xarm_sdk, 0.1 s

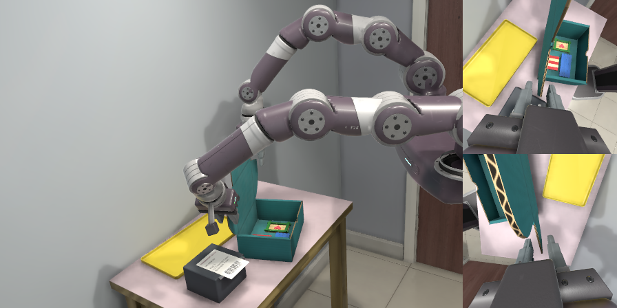R 545 -205 188, 3 8 -100, 98 -19 1, 30. L 602 82 163, -11 -56 -82, -98 19 0, 29. Base. Camera 410 1091 777, 15 -91 -39, -99 -11 -12
right.set_servo_cartesian([545.0, -205.2, 188.0, 179.3, -4.9, 79.1])
right.set_gripper_position(267)
left.set_servo_cartesian([601.5, 82.2, 163.5, 179.8, -34.7, -101.1])
left.set_gripper_position(267)
base.move(0.0, 0.0, 0.0)

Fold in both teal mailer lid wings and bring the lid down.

right.set_servo_cartesian([544.9, -205.1, 188.0, 179.3, -4.9, 79.1])
left.set_servo_cartesian([601.5, 79.8, 159.4, 179.9, -34.7, -101.1])
base.move(0.2, 0.1, 0.0)
